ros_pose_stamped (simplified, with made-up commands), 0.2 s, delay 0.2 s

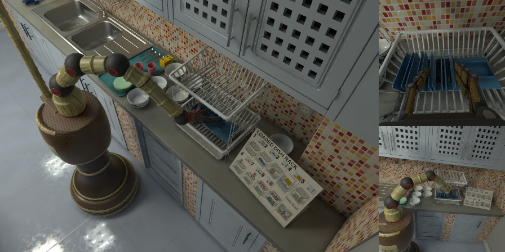R 598 -586 112, 79 -1 -61, -1 -100 0, 75. Base. Camera -260 -1282 1424, 43 44 -79, 71 -70 0
pose: {position: {x: 0.5980, y: -0.5865, z: 0.1118}, orientation: {x: 0.897, y: -0.006, z: 0.441, w: 0.001}}
gripper: {position: 0.0745}
base: {forward: 0.0000, left: 0.0000, turn_left: 0.000}

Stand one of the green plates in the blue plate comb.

pose: {position: {x: 0.5253, y: -0.5696, z: 0.1497}, orientation: {x: 0.900, y: -0.004, z: 0.436, w: 0.007}}
gripper: {position: 0.0345}
